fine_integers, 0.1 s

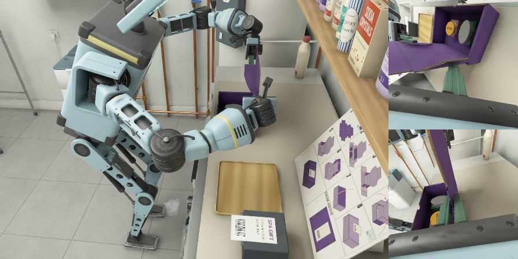R 575 -119 1028, -1 94 -34, 100 2 2, 6. L 562 111 1025, 0 -76 -65, 1 65 -76, 0. Base. Camera 473 -1098 1631, -11 79 -61, 99 11 -3
57475,-11895,102807,-14354,-14807,-10270,633,56159,11118,102537,98,28496,-13061,0,0,0,0

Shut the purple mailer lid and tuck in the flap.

57700,-12013,102806,-14598,-14617,-10413,24,54312,9627,102437,171,28571,-13061,27,-16,0,-1
